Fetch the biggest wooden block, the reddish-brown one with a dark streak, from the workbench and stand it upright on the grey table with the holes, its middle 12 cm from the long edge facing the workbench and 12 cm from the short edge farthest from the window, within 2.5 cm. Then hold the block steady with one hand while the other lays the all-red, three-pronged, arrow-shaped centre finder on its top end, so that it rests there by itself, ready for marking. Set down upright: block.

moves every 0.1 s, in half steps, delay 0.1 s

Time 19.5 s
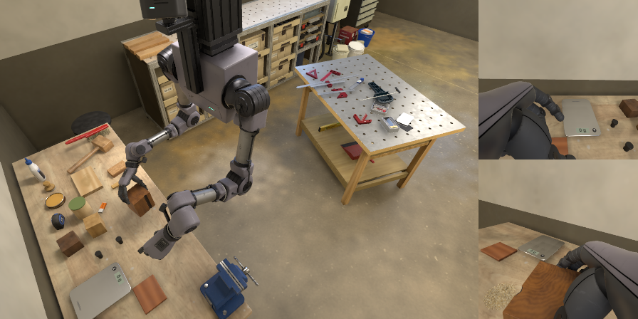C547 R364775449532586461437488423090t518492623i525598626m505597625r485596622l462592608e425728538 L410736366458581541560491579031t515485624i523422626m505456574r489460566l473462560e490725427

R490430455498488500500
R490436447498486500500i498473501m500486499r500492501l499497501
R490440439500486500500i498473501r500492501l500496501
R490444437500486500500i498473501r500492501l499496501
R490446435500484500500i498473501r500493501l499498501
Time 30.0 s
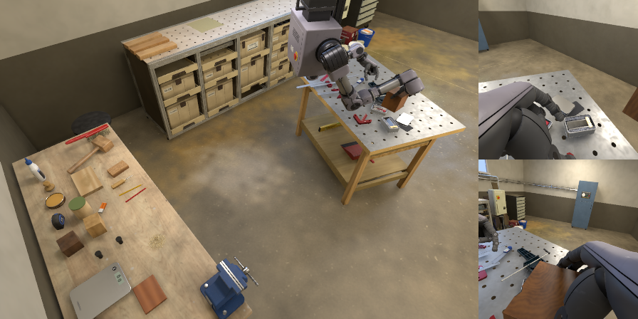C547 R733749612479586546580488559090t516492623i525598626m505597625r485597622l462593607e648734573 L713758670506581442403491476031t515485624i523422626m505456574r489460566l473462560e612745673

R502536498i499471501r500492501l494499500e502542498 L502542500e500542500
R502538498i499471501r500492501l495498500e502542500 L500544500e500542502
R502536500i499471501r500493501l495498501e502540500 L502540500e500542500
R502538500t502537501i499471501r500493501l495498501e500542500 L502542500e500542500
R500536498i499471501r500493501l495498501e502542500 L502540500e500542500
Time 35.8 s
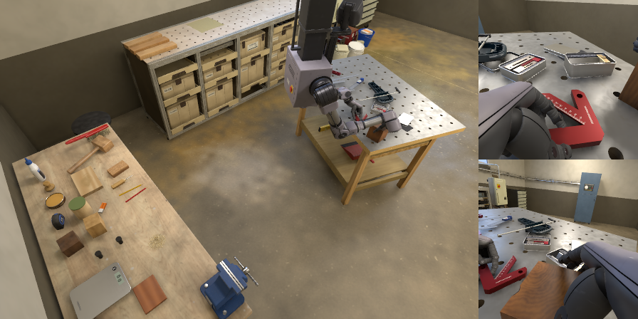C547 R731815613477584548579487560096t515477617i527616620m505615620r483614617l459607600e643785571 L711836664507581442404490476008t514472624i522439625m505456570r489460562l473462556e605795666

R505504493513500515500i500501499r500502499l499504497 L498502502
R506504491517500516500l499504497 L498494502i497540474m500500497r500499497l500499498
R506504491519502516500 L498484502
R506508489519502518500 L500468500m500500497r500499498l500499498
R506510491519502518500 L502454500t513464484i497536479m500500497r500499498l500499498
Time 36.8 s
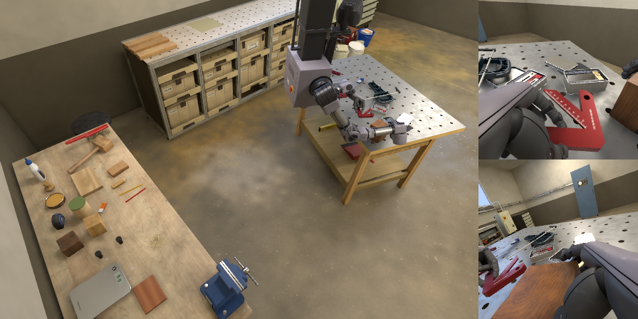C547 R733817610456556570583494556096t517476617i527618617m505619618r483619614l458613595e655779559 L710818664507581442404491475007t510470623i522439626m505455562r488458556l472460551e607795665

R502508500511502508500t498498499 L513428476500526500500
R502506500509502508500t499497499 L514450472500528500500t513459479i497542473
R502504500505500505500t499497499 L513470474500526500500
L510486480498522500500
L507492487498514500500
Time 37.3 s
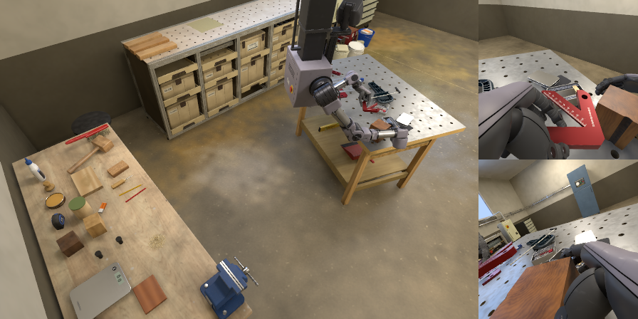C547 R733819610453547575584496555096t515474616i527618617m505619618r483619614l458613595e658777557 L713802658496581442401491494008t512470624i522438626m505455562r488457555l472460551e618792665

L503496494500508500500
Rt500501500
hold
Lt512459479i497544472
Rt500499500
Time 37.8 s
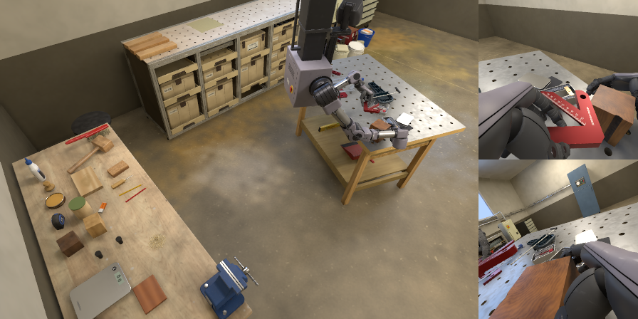C547 R733819610453547575583496555096t514475617i527618617m505619618r483619614l458613595e658776557 L714801656492581442400491502008t513469624i522438626m505455562r488457555l472460551e621791665

hold
Rt501499500
R500502502
Rt501501500
hold
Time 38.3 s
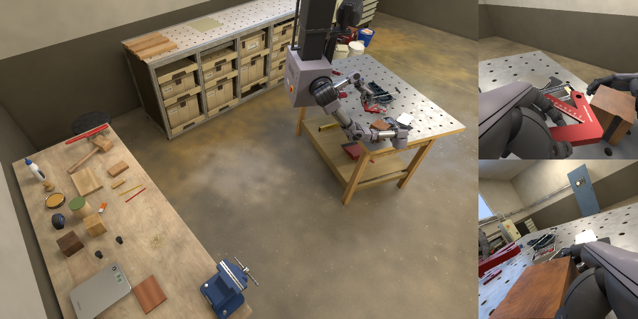C547 R733819610453547575583496555096t515474617i527618617m505619618r483619614l458613595e658776557 L714801656492581442400491502008t517469624i522437626m505455562r488457555l472460551e621791665

hold
hold
Ri500496503m500496503r500497502l501497502
Ri499492505m500492505r501494504l501494505 Lt508460480i497545471
Ri499489506m500490506r501491506l502492506
Ri500499500m500489505r501490506l502491506
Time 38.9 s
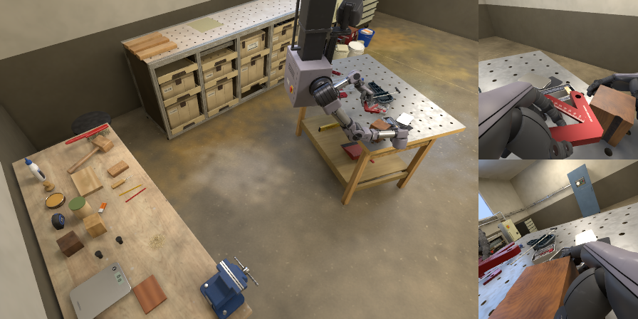C547 R733819610453547575583496555096t515475617i527616619m505615621r483616616l458610598e658776557 L714801656492581442400491502008t517469624i522437626m505455562r488457555l472460551e621791665

Rm500489503r501489504l502491506
Rm500489501r501489502l502491505
Rt500503502i500497502m500501500r500498500l500499501
Rt500507503i499494503m500504500
hold
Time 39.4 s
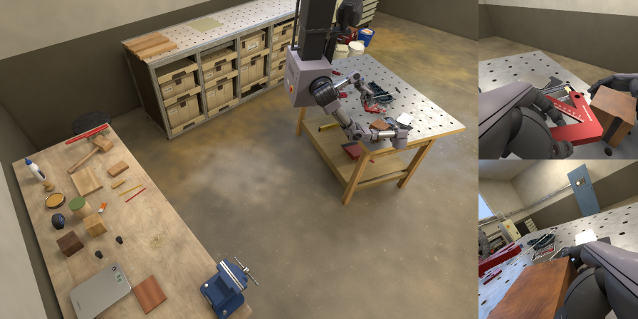C547 R733819610453547575583496555096t515476618i527613620m505603626r484602622l461598605e658776557 L714801656492581442400491502008t518470624i522437626m505455562r488457555l472460551e621791665

Ri500495502m500501500 Lt506460480
Rt500506502i499492504m500496500r500496500l500499501
hold
Rt500504501
hold
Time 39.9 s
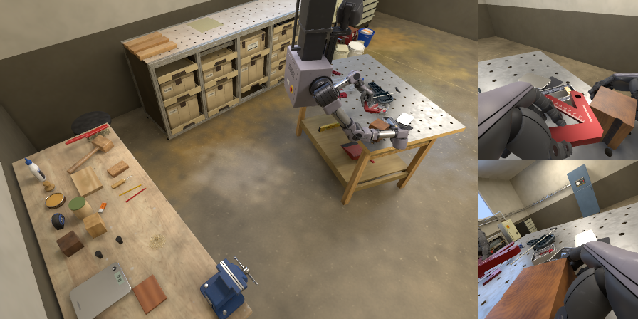C547 R733819610453547575583496555096t515484621i526610623m505602626r484600621l461598605e658776557 L714801656492581442400491502008t517470624i522437626m505455562r488457555l472460551e621791665

hold
L504500491498506500500
L508500479498514500500
L514500468500524500500
L518500459500530500500
L521500453500532500500
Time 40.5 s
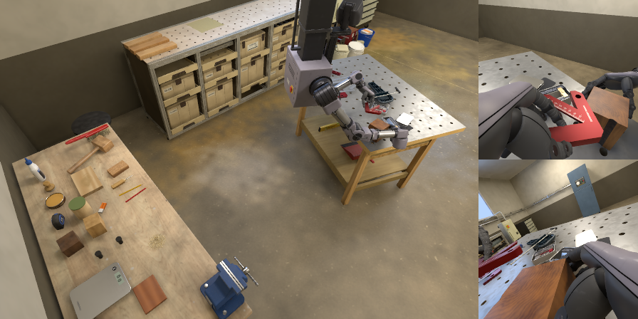C547 R733819610453547575583496555096t515484620i526608623m505601626r484600622l461598605e658776557 L715801652486581443401491511008t517470624i522437626m505455562r488457555l472460551e625790664

L519500453500534500500
Rt499502500i500496501 L519498455500534500500
L518498459500530500500
L516498458500528500500
Rt499503501i501498501m500499500 L516500462500528498500
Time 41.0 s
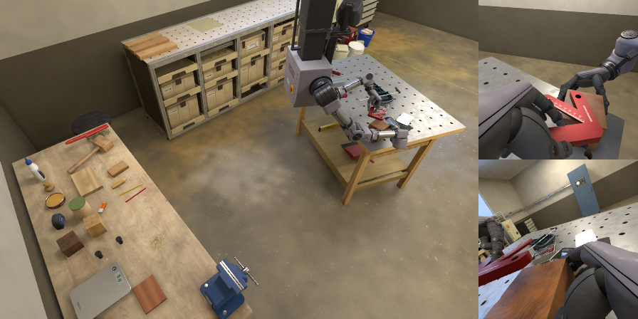C547 R733819610453547575583496555096t515485620i526607624m505601626r484600622l461598605e658776557 L720802641471581449408490538008t517470624i522437626m505455562r488457555l472460551e637782659

Ri501498501 L515500464500526498500
Ri501497501 L512500468500522500500
Ri500496502 L512498472500520500500
Ri500496501 L511500474500520500500
Ri500496502 L511504476500518500500
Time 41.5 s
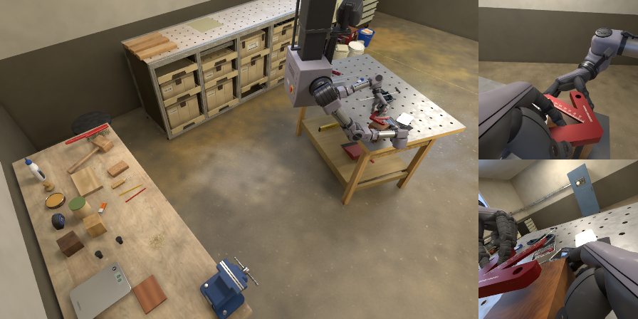C547 R733819610453547575583496555096t514486620i526608623m505600626r484600622l461598605e658776557 L723802631459581458421491560008t517469624i522437626m505455562r488457555l472460551e647775655

L509508477498514500500
L507514483498512500500
L504522489500508500500
L501524494500504500500t506461480
L500522498
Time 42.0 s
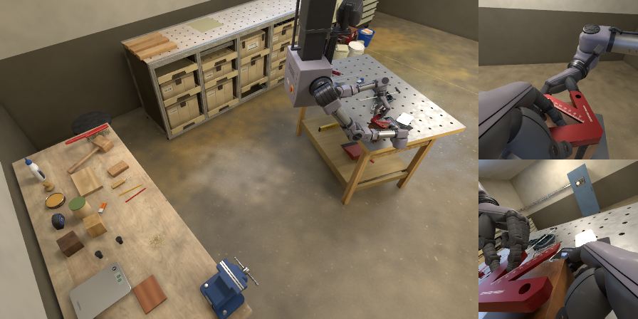C547 R733819610453547575583496555096t514486620i526608623m505600626r484600622l461598605e658776557 L725804626454581464429491570008t517469624i522437626m505455562r488457555l472460551e652769653

L500518500
L500512500
L500508500
Rt501502501 L498506502
hold
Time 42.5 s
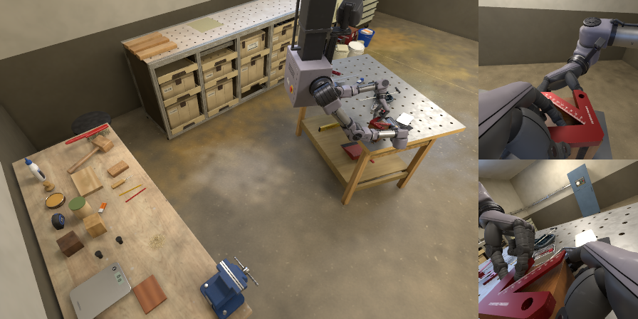C547 R733819610453547575583496555096t514486620i526608623m505600626r484600622l461598605e658776557 L726809625454581464430491571008t514469624i522438626m505455562r488457555l472460551e652769653

hold
R498500502 L500504500t505479493i498525489
L502502500500500500500t501500500i500501500
Lt500500499i500499500
L500502500t500499500i500499500
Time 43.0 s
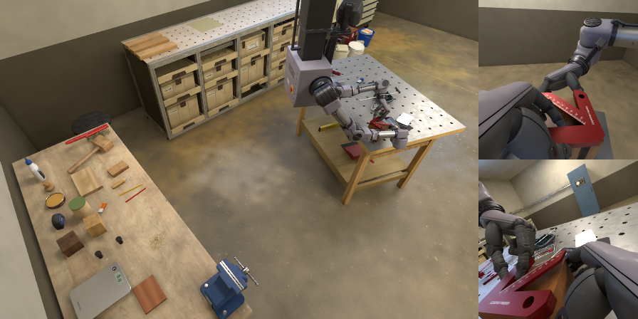C547 R733819610453547575583496555096t515486621i526608623m505600626r484600622l461598605e658776557 L726809625454581464430492571011t514472624i522437626m505455562r488457555l472460551e653769653

Lt500499500i500499500
L498498500t500499500i500499500
L500486502t500503499i500495499m500500501
L502472502t501507499i501491499m500501505r500502505l500501504
L505456505t501510500i501490500m500501508r500502508
L504444509m500501509r500502508l500501504
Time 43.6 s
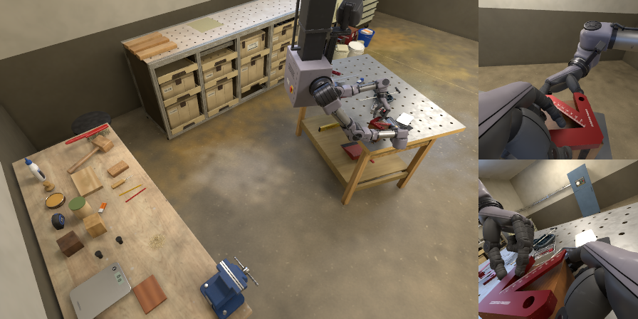C547 R733819610453547575583496555096t515486621i526608623m505600626r484600622l461598605e658776557 L726806625454581464430491571017t514475624i522431625m505456564r488458556l472460552e653768653

L503434517m500500506r500501505l500501504
L502432521m500500504r500500503l500501504
L501456515r500500502l500501503
hold
L498500502
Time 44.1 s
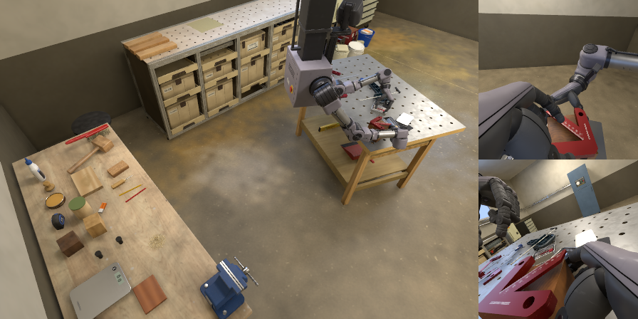C547 R733819610453547575583496555096t515486621i526608623m505600626r484600622l461598605e658776557 L727790629454581464429492570027t515483624i523424626m505457574r489460565l473462559e655766655

hold
hold
hold
Rt500501501i500498501 L500480508
Rt500499500i500499500 L501458515
Ri500501500m500501500r500501500l500501500 L502446519
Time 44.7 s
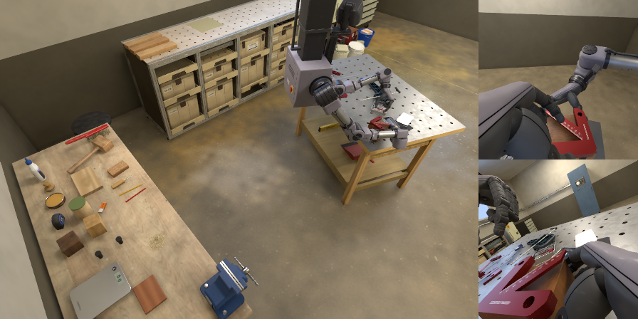C547 R733819610453547575583496555096t514486621i526609623m505600626r484600622l461598605e658776557 L727789630454581464430491571027t515483624i523424626m505457574r489460566l473462559e656765656

Rt500500499l500501499 L500446520
Rt500500499i500501499m500502500r500502500l500502499 L499458516
R500500498i500502499m500502500r500502500l500501499 L500468512
R511498486t500495499i501506496m500506500r499506500l499506496 L499484506
R523494468t501488496i501511491m500512495r499511496l497512492 L500496502
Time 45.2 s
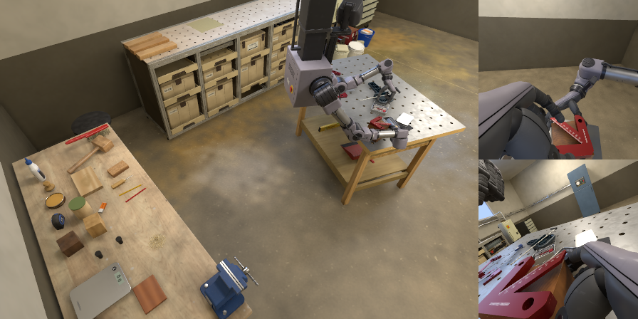C547 R733819610453547575583496555096t514483619i526609623m505602626r484602622l461598606e658776557 L727777634454581464430492571027t515483624i523424626m505457574r489460566l473462559e659762658

R535484448t501490497i501511492m500515493r499512495
R539474438496502497500i501505495r499509495l498509494
R521456443491502494500t501500500i500501500r499507496
R496444456485500491500t500502500l499504497
R480440466485500491500t500502501i500498501m500500499
